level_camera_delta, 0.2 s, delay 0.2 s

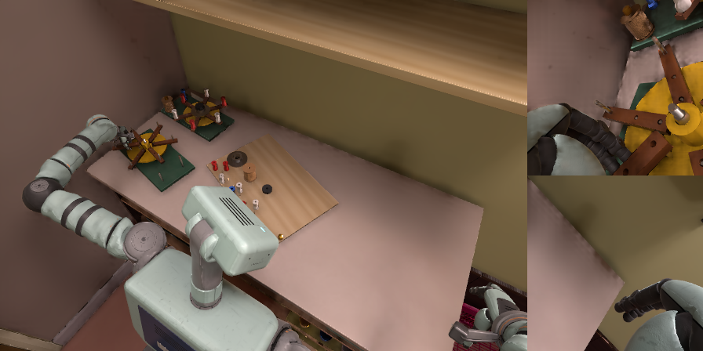R 359 587 127, 0 100 0, 53 0 84, 81, tips 13 -10 103, 18 89 104, 3 90 105. L -563 838 818, 0 100 0, 24 0 -97, 12, tips 13 -26 105, 20 -52 105, 5 -51 105. Base. Camera 919, -2 79 61, 100 3 0

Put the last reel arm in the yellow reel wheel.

R500500500500500500500 L502500500500500500488t501487496i499506498m500506497 B500500500
